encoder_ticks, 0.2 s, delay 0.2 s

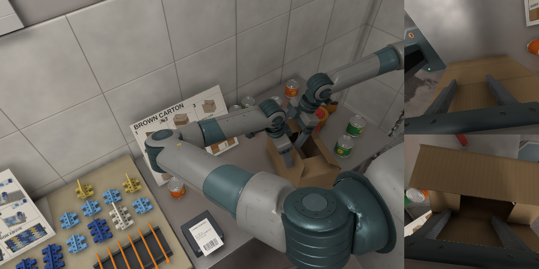R joints 81 28 -105 108 77 -53 -5, 540 -4 191, 2 36 -93, -100 6 0, 110. L joints 70 32 -93 118 70 -70 -7, 477 33 190, -2 -28 -96, 100 -6 0, 80. Torso joints 870. Base. Camera -62 427 1077, 64 -12 -76, -30 -95 -10
2969,2366,849,3271,2928,1448,1996,110,2847,2411,989,3388,2849,1254,1971,80,870,0,0,2048

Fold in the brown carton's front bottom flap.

2960,2364,851,3267,2919,1459,2007,110,2869,2427,1007,3409,2883,1246,1962,80,870,0,0,2048
